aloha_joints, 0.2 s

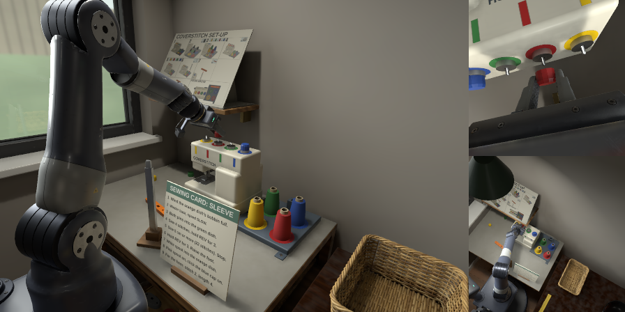R joints -20 21 90 -42 24 51, 620 136 282, 79 -1 -61, 0 100 -1, 29. Torso joints 421. Base. Camera -62 -491 520, 73 59 -33, 64 -77 4
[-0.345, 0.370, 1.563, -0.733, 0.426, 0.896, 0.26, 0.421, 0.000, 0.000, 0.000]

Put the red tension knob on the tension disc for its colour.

[-0.345, 0.375, 1.571, -0.751, 0.417, 0.915, 0.21, 0.421, 0.000, 0.000, 0.000]
